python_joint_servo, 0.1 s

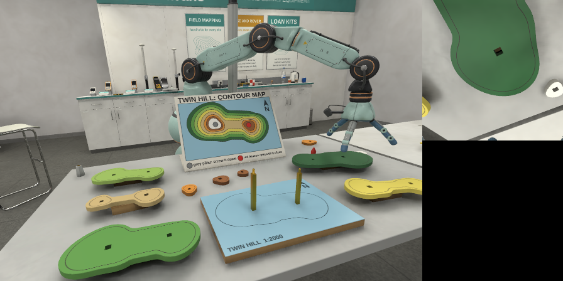R joints -37 67 48 -3 62 -80, 546 413 883, 0 0 -100, -47 88 0, 142, tips 0 -109 127, 96 55 129, -96 55 129. Torso joints 322. Base. Camera 1080 -227 1128, -93 24 -28, 26 96 -5
arm.servo_j([-0.643, 1.167, 0.837, -0.045, 1.079, -1.397])
arm.gripper.move(0.142)
arm.move_thumb(0.000, -0.109, 0.127)
arm.move_index(0.096, 0.055, 0.129)
arm.move_middle(-0.096, 0.055, 0.129)
torso.move(0.322)
base.move(0.000, 0.000, 0.000)

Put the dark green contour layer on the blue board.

arm.servo_j([-0.645, 1.165, 0.840, -0.046, 1.078, -1.394])
base.move(0.011, -0.011, 0.012)
